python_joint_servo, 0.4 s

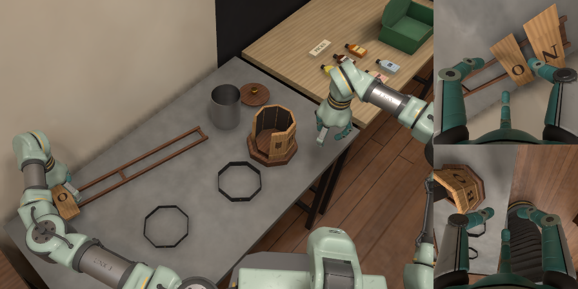R joints 111 20 -102 74 -106 108 -10, 580 -107 210, 4 1 -100, -88 -47 -4, 47, tips 0 -32 147, 27 16 147, -27 15 147. L joints 85 73 -80 51 -132 116 64, 420 687 83, -1 -3 -100, -58 82 -2, 84, tips 0 50 147, 43 -25 147, -44 -25 147. Torso joints 310. Base. Camera -161 139 1131, 60 7 -80, 7 -100 -3
right.servo_j([1.934, 0.353, -1.781, 1.297, -1.847, 1.878, -0.175])
right.gripper.move(0.047)
right.move_thumb(0.000, -0.032, 0.147)
right.move_index(0.027, 0.016, 0.147)
right.move_middle(-0.027, 0.015, 0.147)
left.servo_j([1.488, 1.280, -1.395, 0.892, -2.299, 2.021, 1.124])
left.gripper.move(0.084)
left.move_thumb(0.000, 0.050, 0.147)
left.move_index(0.043, -0.025, 0.147)
left.move_middle(-0.044, -0.025, 0.147)
torso.move(0.310)
base.move(0.000, 0.000, 0.000)

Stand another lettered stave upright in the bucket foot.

right.servo_j([1.934, 0.353, -1.781, 1.298, -1.847, 1.878, -0.175])
left.servo_j([1.414, 1.265, -1.370, 0.845, -2.253, 1.939, 1.173])
left.gripper.move(0.085)
left.move_thumb(0.000, 0.051, 0.147)
left.move_middle(-0.044, -0.026, 0.146)
